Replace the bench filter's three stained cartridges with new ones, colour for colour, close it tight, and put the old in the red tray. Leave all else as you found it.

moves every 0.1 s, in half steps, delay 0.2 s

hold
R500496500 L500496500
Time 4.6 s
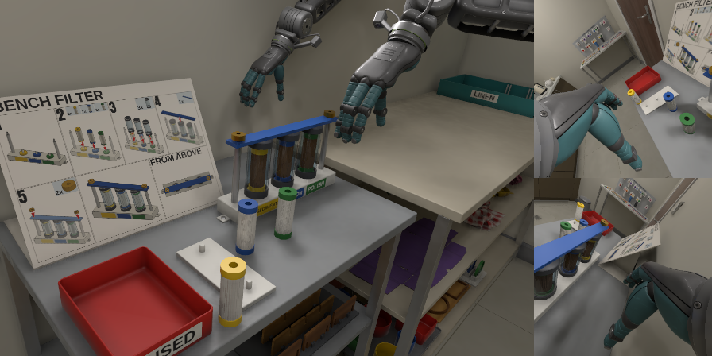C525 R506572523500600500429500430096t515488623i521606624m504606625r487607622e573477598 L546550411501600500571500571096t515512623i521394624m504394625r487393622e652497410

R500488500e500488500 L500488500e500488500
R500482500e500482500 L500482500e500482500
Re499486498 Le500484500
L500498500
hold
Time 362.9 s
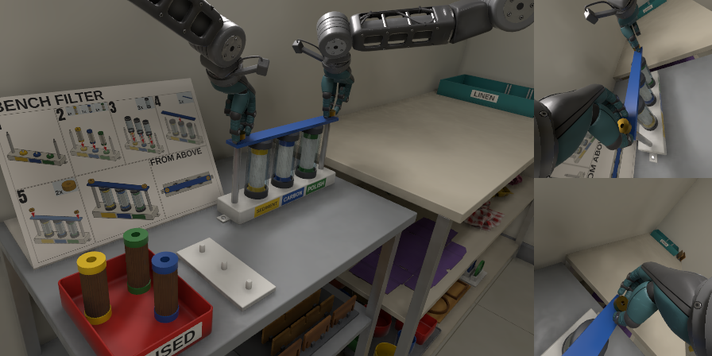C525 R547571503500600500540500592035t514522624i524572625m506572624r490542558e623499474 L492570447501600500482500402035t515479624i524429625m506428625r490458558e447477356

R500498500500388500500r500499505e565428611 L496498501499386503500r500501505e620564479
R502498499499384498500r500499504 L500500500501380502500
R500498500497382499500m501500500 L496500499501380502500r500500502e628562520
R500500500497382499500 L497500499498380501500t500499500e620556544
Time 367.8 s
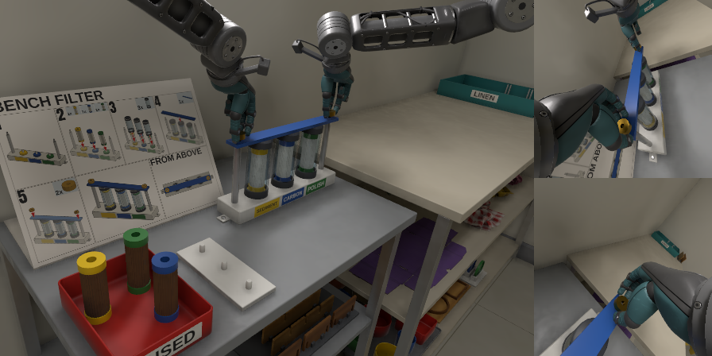C525 R547571503500600501538499592035t514522624i524572625m506572625r490542558e623499472 L492570447501600500483500401035t514479624i524429625m505428625r490459558e447477357

R503500501499388498500e564430615 L497500503501384502500r500501505
R500500500499384498500t500500501m500499500r500499503 L498500501498380501500e625568500
R501500502497382499500 L496498499499378503500
R498500501498382501500 L496500499499378503500e620556544
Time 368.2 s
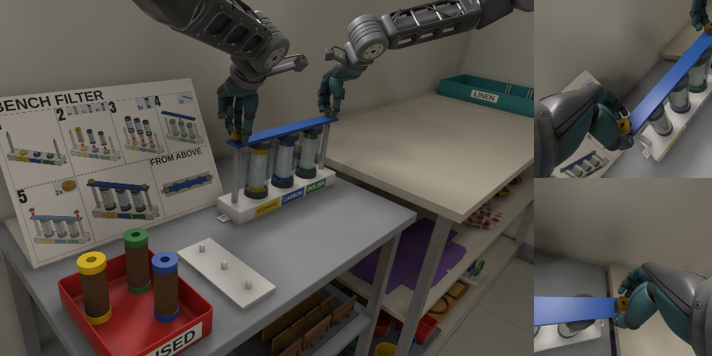C525 R547571503501600501467499594039t515520624i524574625m506574625r490540565e637489490 L492570448501600500553499415038t515480624i524427625m506427625r490460565e468489348

R501500502498386501500 L499500498499382503500e610548559
R499500503498394501500 L498500501499392503500
R499498503497402499500t500504500i500497500m500497500 L499500498498400501500t500496500i500503500m500503500
R500498500497416499500t500506500i500495500m500495500 L499500496498412501500t500495500i500504500m500504500e580518563
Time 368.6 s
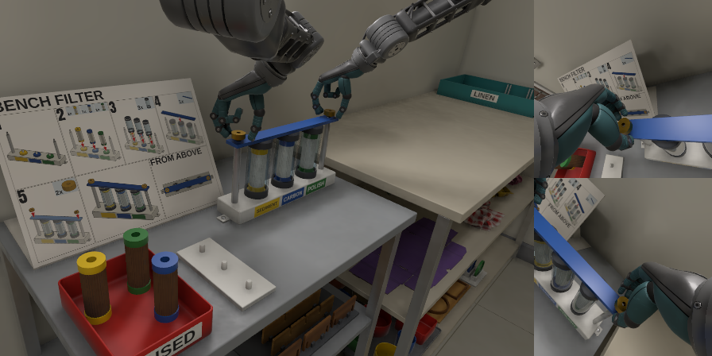C525 R546571502500600501409500541038t515520625i524574625m506573625r490540566e641473512 L491570448500600501598500481038t515480624i524427625m506427625r490460566e491500355

R497498503498428501500t500506500i500495500 L497500499498426501500t500495500i500504500m500504500
R497500503498446501500t500505500i500495500m500495500e461470550 L497500499498444501500t500496500i500504500m500504500
R498500505500470500500t500502499i500499500m500499500 L501500497498470501500t500496500i500504500m500504500
Rt501514496i499495499m500495498r500500499 L499500498498490501500t500499500i500501500m500501500
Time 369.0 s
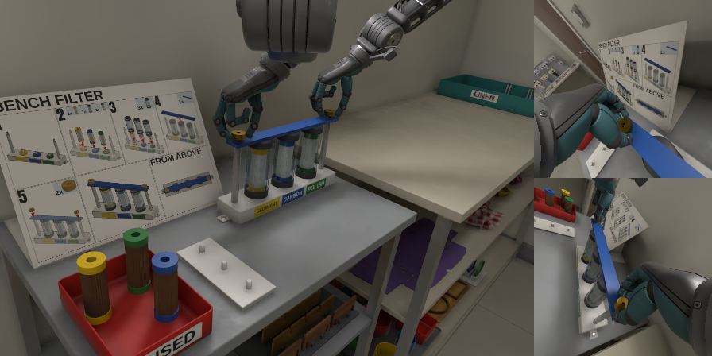C525 R546570502500600500401500485028t515525625i524568625m506568625r490540566e635463527 L491570448500600501593500538029t515475624i524431625m506431625r490460566e508504367

Rt502523492i498491497m500491496r500500497 Lt501488497i499505499m500505498r500500499
Rt503530489i498487496m500488495 Lt502475492i498510497m499511496r500500497
Rt503529489m500487495r500500497 Lt502479493m499509496
Rt503530488i499487496m499486494r500500497 Lt502479492i499510497m500510496r500500497
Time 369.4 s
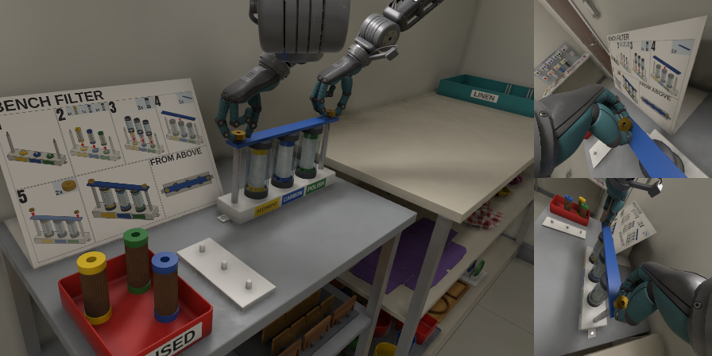C525 R547571502500600500403500477021t515529624i523565625m506566624r490540564e632461531 L492570448500600500589500546023t515472624i523434625m506434625r490460565e511504370

R496498499500510500500t503528489i499488496m499486495 L497500499500508500500t502476491i499512497m500511496r500500497
R496498499500530500500t502526490i498490497m499488495r500500497e524518472 L497498499500530500500t502474490i499512496m500512495
R493498498501552502500t502523492i498491498m500489496e535528454 L497498499500552500500t503473489i498513496m500513495r500500497
R493498498501570502500t501521493i498493498m500490497r500501497 L497500499501570502500t502474490i498512496m500512495
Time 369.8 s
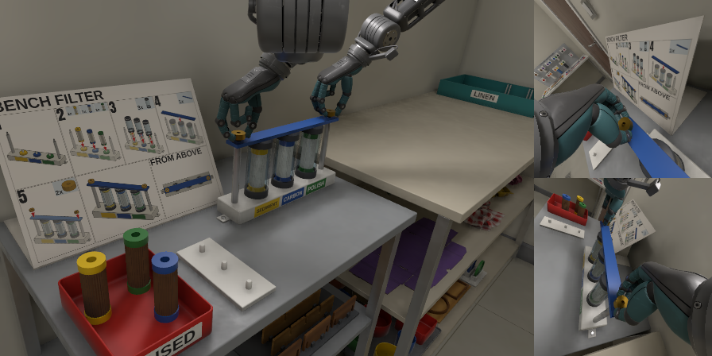C525 R547571502501600500402501481020t516530624i524564624m506566624r490540560e633461530 L492570448500600500591500542021t515471624i524435625m506435624r490459561e511504370

R494498500501582502500t501519494i499493498m500491497 L498500501503582501500t502476491i498510497m500511496r500499497
R494498500501594502500t501516495i499495498m500493497 L498498501502594499500t501479492i499509497m499509496e406476438
R494500502501606504500t502515496i500496499m500493498r500501499 L498498501500606500500t501481494i499508498m499508497r500499498
R494498502501614504500t502514496m500494498e503576395 L498498501500614500500t500483494i499508498m500508497r500499499
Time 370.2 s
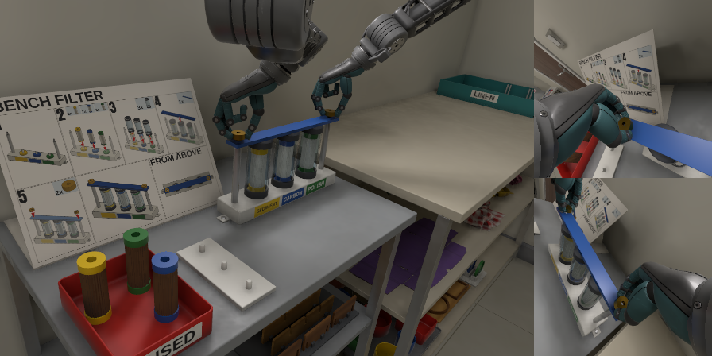C525 R547571502501600500405501530021t515529624i523564625m506566625r490541557e640468519 L492570448500600500600500493021t516471624i524435625m506434624r490459558e500502361

R496498501503618501500t502516496r500501499 L498500501502618499500t500483495i499507498r500499499
R495498504503620501500r500502499e464584381 L499500503502620499500r500499499e372436475
R497498503503620501500 L501500502502620499500t501481494i498508498
R497498503503618501500t502514496m500493497 L501500502501616497500t501480494m500509497
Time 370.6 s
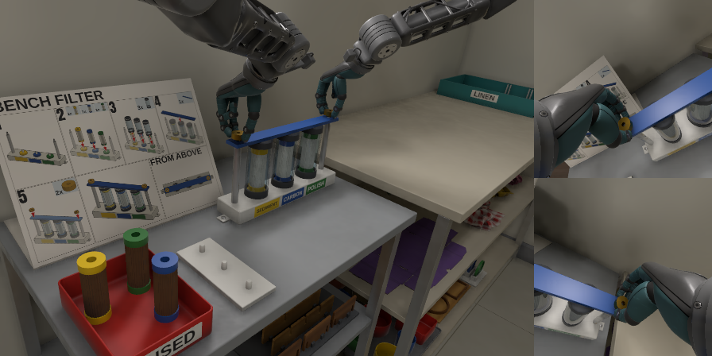C525 R547571503500600500454500589021t514529624i524564625m506566625r490542556e641482499 L492570447499600500566500424021t515471624i524435625m506434624r490458556e477494350

R499500503500608500500t503514496i499497499e423560398 L503500501501606497500t502476492i498511497m499512496
R499498503500598500500t503513496 L503500501501598497500
R499498503500590500500 L503500501502590499500
R498498501502584499500t502514496i499495499e424528446 L503500501500582500500t501478493i499510497m500511496e424446578
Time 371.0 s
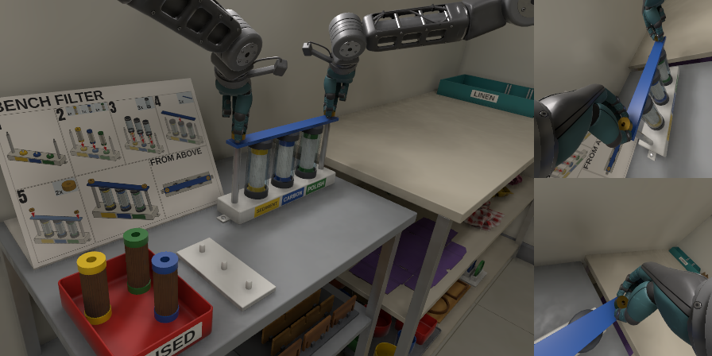C525 R547571503499600500529501596021t514529624i524565625m506567625r490544555e629496476 L492571447499600500494500400021t515471624i523435625m506434625r490457555e455481352

R498498501502562499500t501507498i500497499m500496499e443518478 L501500502500560500500t500489497i500505499m500505498e448460563
R498498501500532500500t500499500i500499500m500499500 L501500502499530498500t500501500i500499500m501500500
R500498500500492500500t500497500i500502500m500502500 L504500501499492498500t500502500i500498500m500497500e506506492
R500498500499456498500t500496500i500504500m500504500 L504500501499456498500t500503500i499496500m500495500e539532450
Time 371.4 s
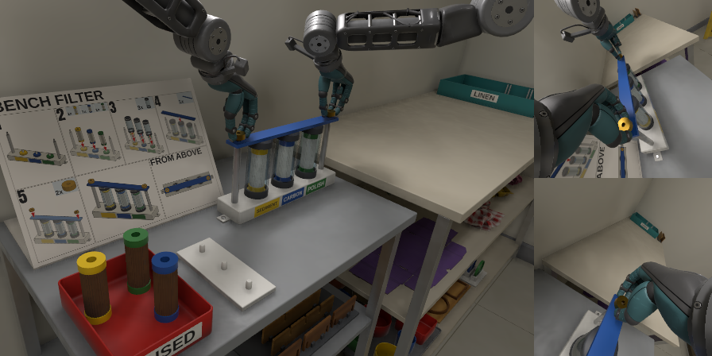C525 R547571503500600501572500570022t515529624i524565625m506567625r490544555e616502465 L491571447499600500447500415022t515472624i524435625m505435625r490457555e440471365

R502500499499432498500t500492500i500507500m500506499r500499503 L504500499499432498500t500506500i500493500m500493500r500501503
R502500499499422498500t500494500m500504500r500499505 L500500500500420500500t500507500r500501505e585554423
R500500500500418500500r500499505 L496502499500416500500t500504500r500501506
R500500500500410500500r500499505 L496500501501408502500r500501506
